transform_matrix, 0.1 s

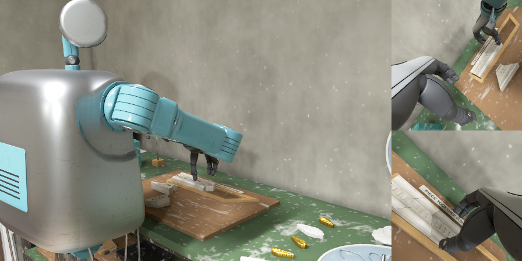R 537 -12 73, 0 0 -100, 100 -9 0, 60, tips 15 9 125, 21 84 125, 4 84 125. L 433 218 202, 0 1 -100, -91 42 0, 71, tips 15 -5 125, 21 -90 126, 4 -92 125. Base. Camera -590 -993 574, 73 65 -22, 66 -75 -4
right matrix: 0.086 0.996 0.004 0.537 0.996 -0.086 0.002 -0.012 0.002 0.004 -1.000 0.073; gripper: 0.060; thumb: 0.015 0.009 0.125; index: 0.021 0.084 0.125; middle: 0.004 0.084 0.125
left matrix: -0.425 -0.905 0.004 0.433 -0.905 0.425 0.006 0.218 -0.007 -0.001 -1.000 0.202; gripper: 0.071; thumb: 0.015 -0.005 0.125; index: 0.021 -0.090 0.126; middle: 0.004 -0.092 0.125
base: 0.000 0.000 0.000

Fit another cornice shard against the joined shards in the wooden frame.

right matrix: 0.076 0.997 -0.004 0.537 0.997 -0.076 0.000 -0.014 -0.001 -0.004 -1.000 0.120; gripper: 0.074; thumb: 0.015 0.002 0.124; index: 0.021 0.091 0.125; middle: 0.004 0.092 0.125
left matrix: -0.575 -0.818 0.000 0.422 -0.818 0.575 0.000 0.194 0.000 -0.001 -1.000 0.188; gripper: 0.073; thumb: 0.015 -0.002 0.124; index: 0.021 -0.091 0.126; middle: 0.004 -0.091 0.125
